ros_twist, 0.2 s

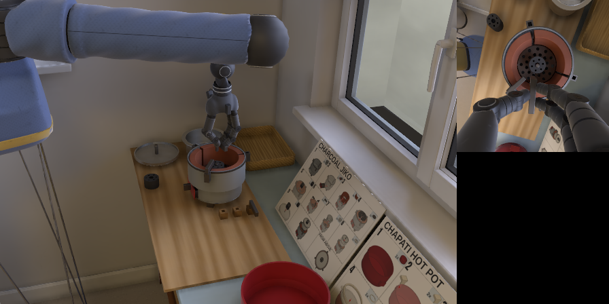R 703 -127 1025, 0 4 -100, 100 -5 0, 6, tips 0 -15 175, 15 13 177, -15 13 177. Camera -96 -1410 1847, 47 73 -50, 84 -54 1

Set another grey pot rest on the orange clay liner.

twist: {linear: {x: 0.000, y: 0.260, z: 0.004}, angular: {x: -0.07, y: 0.00, z: 0.53}}
gripper: {position: 0.000}
thumb: {thumb_x: 0.000, thumb_y: 0.000, thumb_z: 0.000}
index: {index_x: 0.000, index_y: 0.000, index_z: 0.000}
middle: {middle_x: 0.000, middle_y: 0.000, middle_z: 0.000}
